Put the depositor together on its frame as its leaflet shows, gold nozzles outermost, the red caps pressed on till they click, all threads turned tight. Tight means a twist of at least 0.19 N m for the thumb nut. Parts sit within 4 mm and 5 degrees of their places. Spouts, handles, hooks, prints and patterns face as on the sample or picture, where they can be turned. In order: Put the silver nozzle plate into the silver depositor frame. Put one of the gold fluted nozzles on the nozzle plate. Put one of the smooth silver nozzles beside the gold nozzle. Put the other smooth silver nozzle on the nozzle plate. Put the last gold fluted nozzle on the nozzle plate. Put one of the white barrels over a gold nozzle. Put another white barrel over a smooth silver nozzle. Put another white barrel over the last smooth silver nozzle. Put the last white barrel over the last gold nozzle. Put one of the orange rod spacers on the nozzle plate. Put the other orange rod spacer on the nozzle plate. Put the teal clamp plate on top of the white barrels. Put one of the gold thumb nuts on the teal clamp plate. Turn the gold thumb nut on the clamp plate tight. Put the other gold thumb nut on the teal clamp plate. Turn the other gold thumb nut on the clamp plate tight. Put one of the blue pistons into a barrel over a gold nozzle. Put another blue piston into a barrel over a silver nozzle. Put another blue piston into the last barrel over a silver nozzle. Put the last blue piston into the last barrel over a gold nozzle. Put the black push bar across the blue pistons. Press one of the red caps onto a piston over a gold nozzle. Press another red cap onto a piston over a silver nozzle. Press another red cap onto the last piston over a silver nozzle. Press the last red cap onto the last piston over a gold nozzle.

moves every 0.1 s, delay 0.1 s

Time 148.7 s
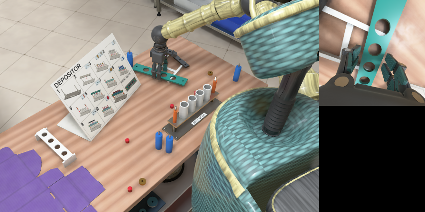C546 R509765572500600500459500409067e598639527

R500500500500500500460
R500500500500500500460
R500499500500500500490
R499499500500500500490
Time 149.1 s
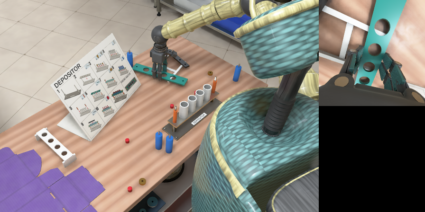C546 R509765572500600500459500409052e598639527

R499499500500500500490
hold
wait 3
R500491499
R500482499
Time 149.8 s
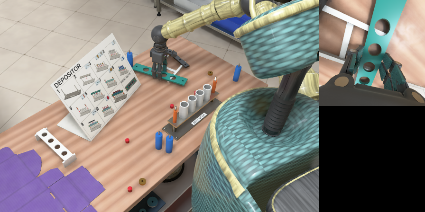C546 R509765572500600500459500409052e598638527

R501473499
R504469497500498499500e511483497
R512466492500494499500
R523467486500490500500
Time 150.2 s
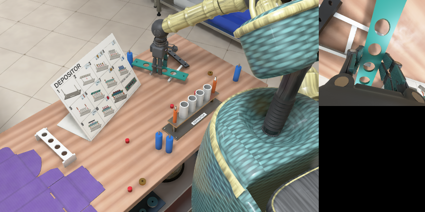C546 R510753571501600500462501408052e603630525

R530468479499486500500
R534471474499483500500
R534475471499482500500e544478493
R532478470499482499500e542482493
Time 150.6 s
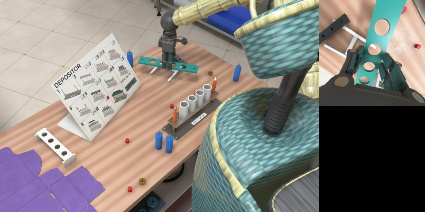C546 R523740562500600501483501402052e621618522

R530480469499482499500e539484492
R527481467499482499500e536485491
R525482465500481499500e534487490
R523483464500481500500
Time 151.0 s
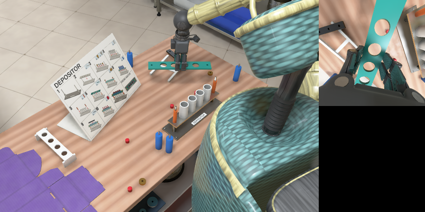C546 R536731548500600501510501401052e637611517

R520484463499482500500
R518484461499482499500e526490490
R515486460499482499500e523492491
R513487459499481499500e521493491
